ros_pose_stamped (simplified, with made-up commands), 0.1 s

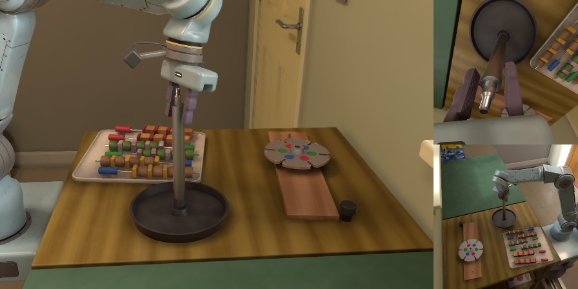R 482 -176 215, -19 -12 -97, -59 81 1, 35. Base. Camera 472 -958 510, 10 90 -42, 99 -10 2
pose: {position: {x: 0.4823, y: -0.1758, z: 0.2148}, orientation: {x: 0.308, y: -0.945, z: 0.029, w: 0.108}}
gripper: {position: 0.0353}
base: {forward: 0.0000, left: 0.0000, turn_left: 0.000}

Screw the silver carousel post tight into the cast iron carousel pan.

pose: {position: {x: 0.4776, y: -0.1799, z: 0.2150}, orientation: {x: 0.488, y: -0.870, z: 0.032, w: 0.066}}
base: {forward: 0.0001, left: -0.0001, turn_left: 0.000}
